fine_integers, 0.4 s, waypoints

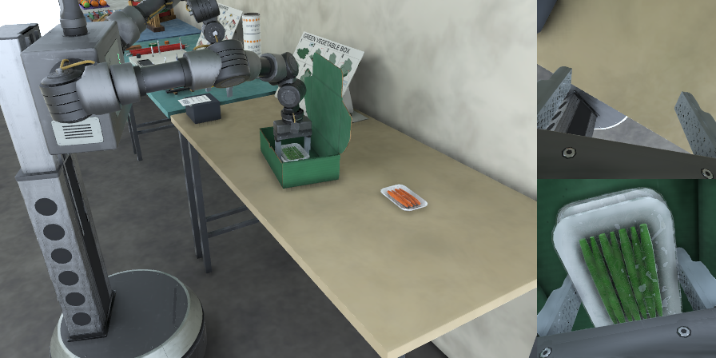R 630 -34 853, 1 0 -100, -99 -13 -1, 81. L 421 280 981, 0 0 -100, 67 -74 1, 97. Base. Camera 391 -1337 1517, 11 86 -49, 99 -14 -3
63044,-3408,85273,-23565,20722,-62,8069,42093,28045,98071,29242,11347,18,9747,0,0,0

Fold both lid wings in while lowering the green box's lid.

63037,-3394,85288,-23567,20717,-64,9669,42080,28021,98085,29244,11348,22,9747,-4,0,-2
